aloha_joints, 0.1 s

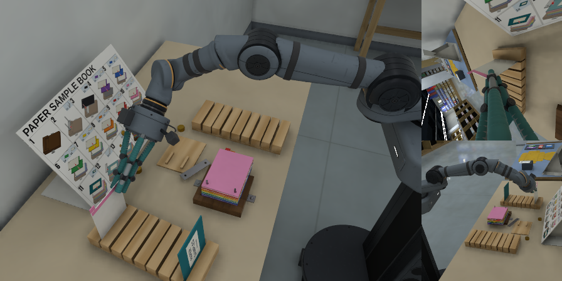R joints -17 21 75 45 43 68 -69, 805 226 144, 30 73 -62, 33 -69 -65, 13. Torso joints 844. Base. Camera 514 709 832, 9 -69 -72, -99 -13 0
[-0.304, 0.375, 1.308, 0.786, 0.743, 1.195, -1.198, 0.10, 0.844, 0.000, 0.000, 0.000]

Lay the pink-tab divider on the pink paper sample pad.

[-0.286, 0.355, 1.319, 0.763, 0.730, 1.217, -1.198, 0.10, 0.844, 0.000, 0.000, 0.000]
